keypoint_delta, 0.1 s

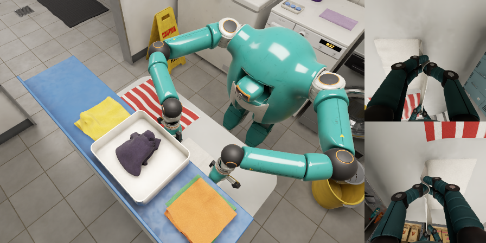R -24 877 441, -2 98 -18, 70 14 70, 0, tips 0 -1 145, 12 4 147, -12 6 147. L 130 877 291, -18 98 -5, -68 -15 -72, 0, tips 0 0 144, 12 -1 146, -12 -5 148. Base. Camera 1809, 2 83 55, 100 -2 0

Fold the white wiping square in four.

R501500501500500502500500502t500530478i500473484m500474485 L501499501501501502501501502t500472479i500522486m500528483 B500500500
